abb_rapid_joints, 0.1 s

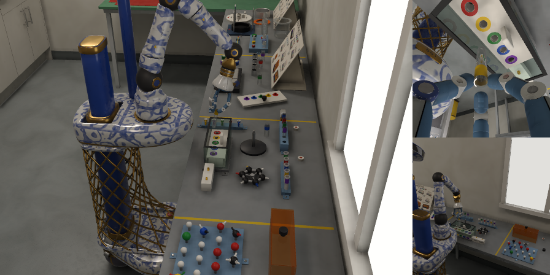R joints -49 16 -42 126 -4 60 77, 339 0 215, -26 -28 -92, 40 -90 16, 17, tips 0 -17 147, 14 8 147, -13 7 146. Torso joints 582. Base. Camera 520 -1665 1173, -11 83 -55, 99 12 -1
MoveAbsJ [-49.1,16.1,-42.0,125.6,-4.2,59.8,76.7], vmax, fine, tool0;
g_MoveTo 16.6;
Set_thumb [0.0,-17.5,146.6];
Set_index [13.9,8.3,146.6];
Set_middle [-13.3,7.3,145.8];
Set_torso [581.9];
Set_base [0.0,0.0,0.0];

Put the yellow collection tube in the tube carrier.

MoveAbsJ [-48.9,20.6,-42.4,127.1,-0.8,54.7,74.4], vmax, fine, tool0;
g_MoveTo 15.6;
Set_thumb [0.0,-16.4,145.8];
Set_index [13.7,8.2,146.3];
Set_middle [-13.2,6.8,145.8];
Set_base [0.1,0.1,0.0];
